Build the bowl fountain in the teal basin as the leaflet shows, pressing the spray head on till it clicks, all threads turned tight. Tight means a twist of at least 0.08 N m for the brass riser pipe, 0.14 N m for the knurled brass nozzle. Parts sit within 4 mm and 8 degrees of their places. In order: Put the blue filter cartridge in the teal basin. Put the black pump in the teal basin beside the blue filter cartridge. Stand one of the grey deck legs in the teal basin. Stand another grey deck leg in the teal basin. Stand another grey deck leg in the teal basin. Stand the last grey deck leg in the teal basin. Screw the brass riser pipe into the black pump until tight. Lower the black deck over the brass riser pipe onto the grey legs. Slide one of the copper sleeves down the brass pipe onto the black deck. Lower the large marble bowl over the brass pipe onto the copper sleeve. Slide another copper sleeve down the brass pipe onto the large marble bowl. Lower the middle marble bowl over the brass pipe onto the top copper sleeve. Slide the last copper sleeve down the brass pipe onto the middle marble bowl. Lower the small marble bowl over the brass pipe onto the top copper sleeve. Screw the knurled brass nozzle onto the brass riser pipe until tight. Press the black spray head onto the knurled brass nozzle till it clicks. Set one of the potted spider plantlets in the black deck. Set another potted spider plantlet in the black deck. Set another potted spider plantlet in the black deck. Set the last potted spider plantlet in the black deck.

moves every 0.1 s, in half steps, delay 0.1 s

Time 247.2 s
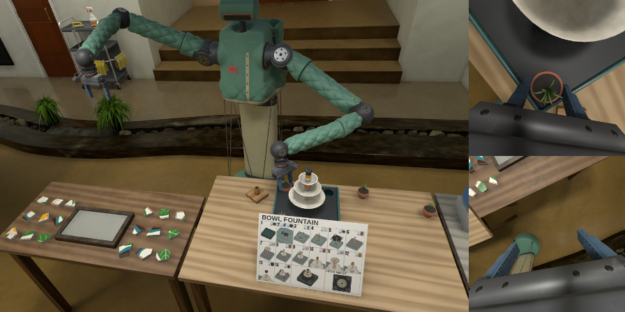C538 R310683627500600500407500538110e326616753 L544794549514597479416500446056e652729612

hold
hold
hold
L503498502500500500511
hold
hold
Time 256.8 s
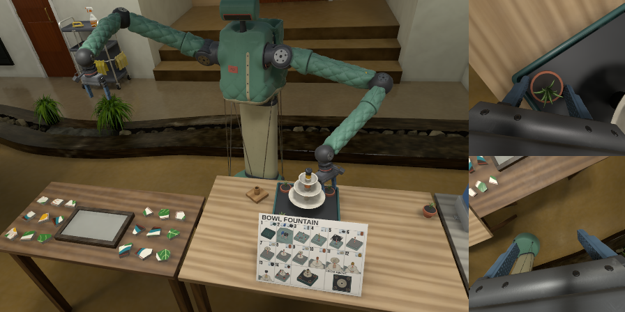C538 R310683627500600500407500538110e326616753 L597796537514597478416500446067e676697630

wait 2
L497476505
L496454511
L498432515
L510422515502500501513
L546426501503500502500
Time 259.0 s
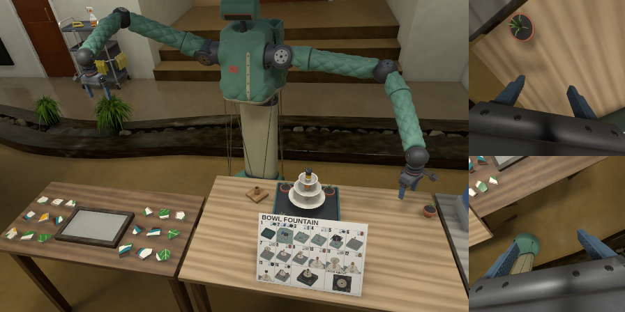C538 R310683627500600500407500538110e326616753 L684786514502600496416499447080e680684635

L596530471503500502500e451588441
L574530481
L552520487
L532512493501500498500
L513502498
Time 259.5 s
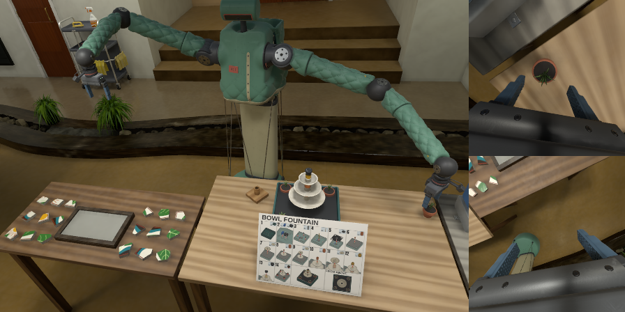C538 R310683627500600500407500538110e326616753 L708795507499600500415499447080e671702623

hold
hold
hold
hold
hold
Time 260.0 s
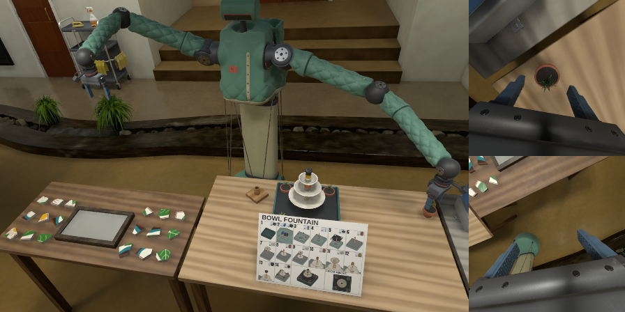C538 R310683627500600500407500538110e326616753 L710796507499600500415500447080e669704621

hold
L497494505
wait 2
L498496503
hold
L498506503
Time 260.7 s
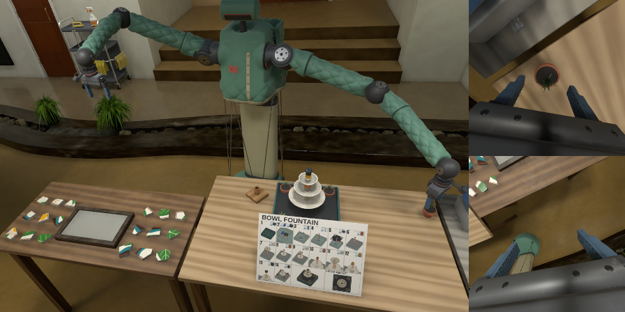C538 R310683627500600500407500538110e326616753 L710796507500600500415500447080e669703621

L498524503
L496538502
L496544502
L498538503
L500528504
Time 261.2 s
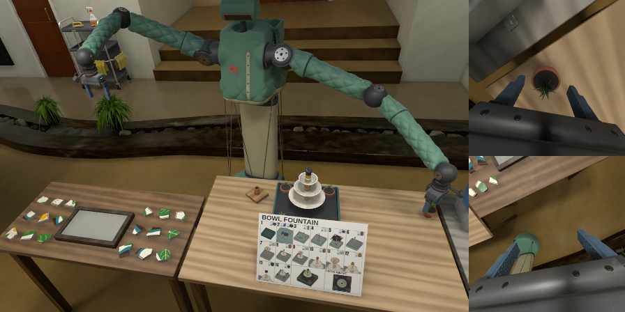C538 R310683627500600500407500538110e326616753 L709803507499600500415499447080e666708619

L500514504
hold
L497496505
hold
L500496504498500499472
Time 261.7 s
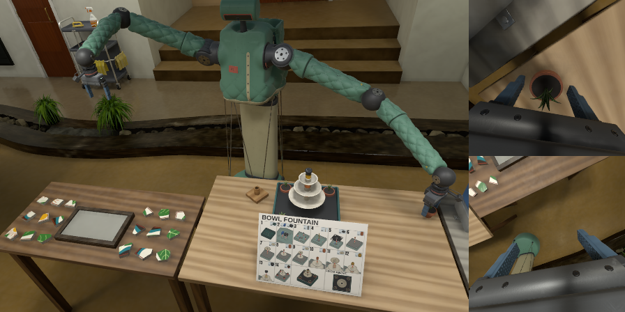C538 R310683627500600500407500538110e326616753 L709808507499600500415500447080e664711618

hold
hold
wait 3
L498494503500500500495
hold
hold
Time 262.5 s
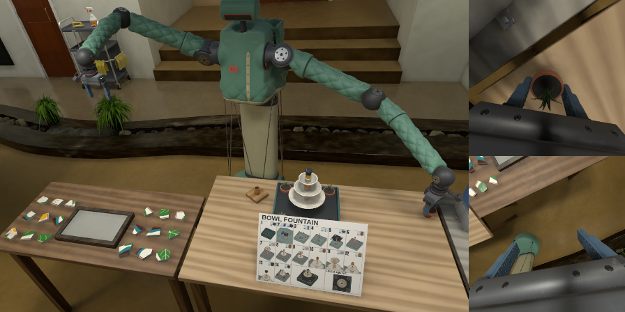C538 R310683627500600500407500538110e326616753 L709808507500600500415500447056e665711618

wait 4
L500494504
hold
hold
hold
L498474503
L494452503
L477426500
L447412495
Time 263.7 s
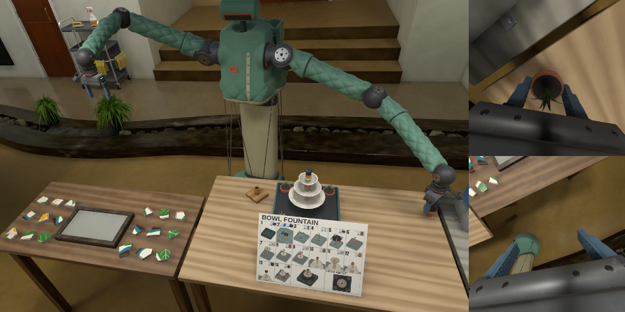C538 R310683627500600500407500538110e326616753 L709804507500600500415500447056e667708620

L418414489
L395430485
L381446481
L378458479
L375468480
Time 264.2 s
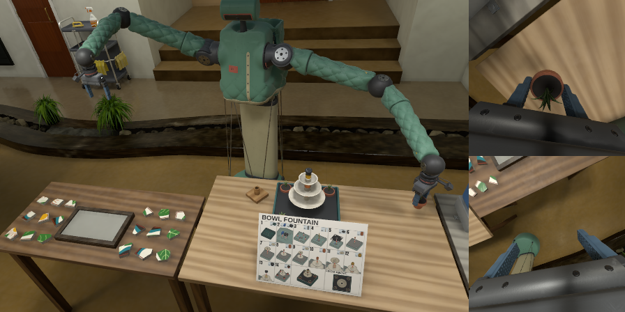C538 R310683627500600500407500538110e326616753 L688786503500600499415500447056e673696625

L375472480
L374476481
L370480481
L372484480
L371488479
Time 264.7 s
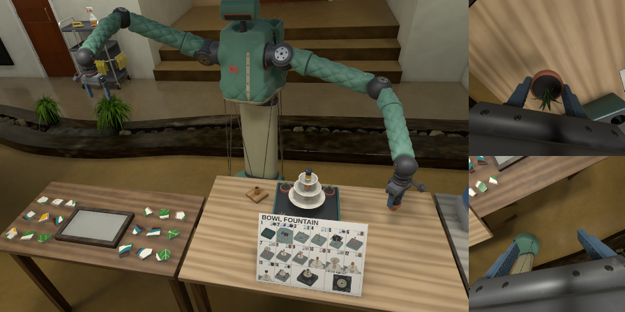C538 R310683627500600500407500538110e326616753 L655780498500600500415500447056e670699621

L371492479
L371496479
L371498479
L371500479
L378502482
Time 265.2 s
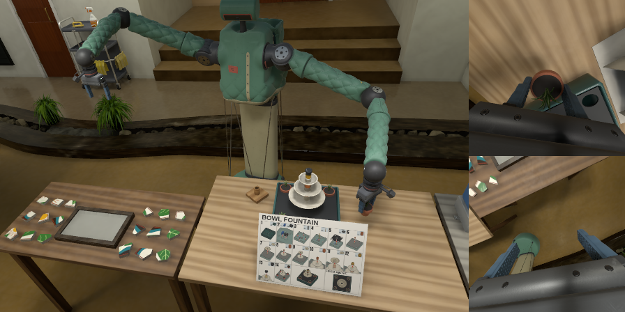C538 R310683627500600500407500538110e326616753 L621779491500600500415500447056e661708612

L385504483
L394506486
L410506487
L424508490
L444510493
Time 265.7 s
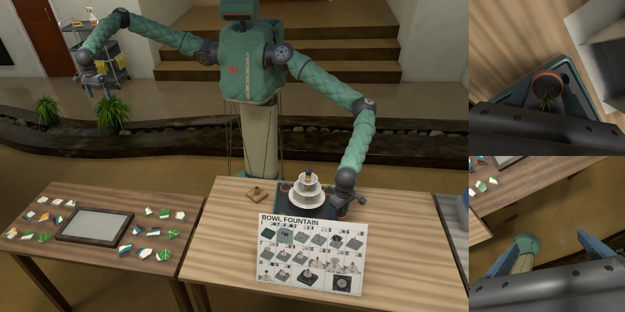C538 R310683627500600500407500538110e326616754 L593781487500600500415500447056e648716601

L467520497
L487534499
L499540502
L501536503
L501528503
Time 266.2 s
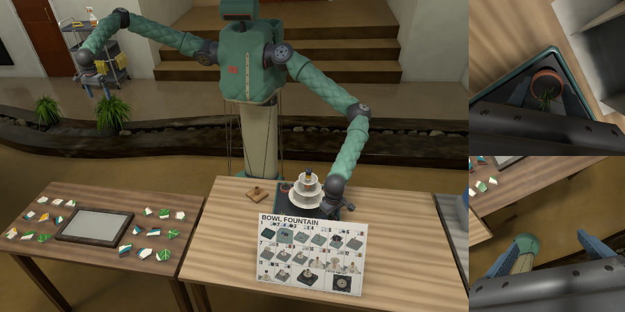C538 R310683627500600500407500538110e326616754 L584789485500600500415500447056e642721598

L499524502
L501518503
L501514503
hold
hold
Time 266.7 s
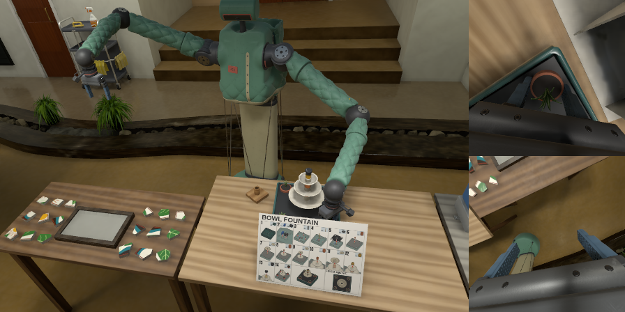C538 R310683627500600500407500538110e326616754 L584796485500600500415500447056e641723598

hold
hold
hold
L502498501
hold
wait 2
